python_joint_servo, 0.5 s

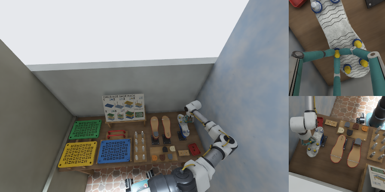R joints 44 75 -57 85 80 -78 -15, 477 -628 951, 0 0 -100, 93 37 0, 10, tips 0 -11 198, 11 6 199, -10 6 198. Torso joints 511. Base. Camera 50 -35 2034, 63 -18 -75, -28 -96 -1
arm.servo_j([0.776, 1.315, -0.989, 1.480, 1.399, -1.360, -0.257])
arm.gripper.move(0.010)
arm.move_thumb(0.000, -0.011, 0.198)
arm.move_index(0.011, 0.006, 0.199)
arm.move_middle(-0.010, 0.006, 0.198)
torso.move(0.511)
base.move(0.000, 0.000, 0.000)

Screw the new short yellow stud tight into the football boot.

arm.servo_j([0.769, 1.311, -0.974, 1.476, 1.397, -1.367, 1.006])
arm.gripper.move(0.000)
arm.move_thumb(0.000, -0.003, 0.196)
arm.move_index(-0.001, 0.001, 0.194)
arm.move_middle(0.000, -0.002, 0.194)
